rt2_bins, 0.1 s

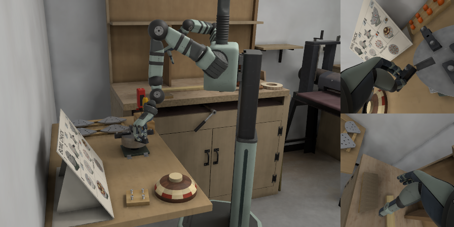R 416 -344 326, 0 -2 -100, 99 -17 1, 81, tips 13 -10 103, 18 89 104, 3 90 105, -11 90 102. L 370 404 104, -7 6 -100, -58 -81 -1, 11, tips 13 -26 104, 20 -50 106, 4 -49 105, -9 -36 47. Base. Camera -6 1654 654, 18 -93 -32, -98 -19 1

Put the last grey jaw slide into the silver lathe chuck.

0 128 128 128 128 128 128 0 128 128 128 128 128 128 128 128 128 128 128 128 128 128 127 128 127 126 255 128 128 128 128 128 128 128 128 128 128 128 128 128 128 128
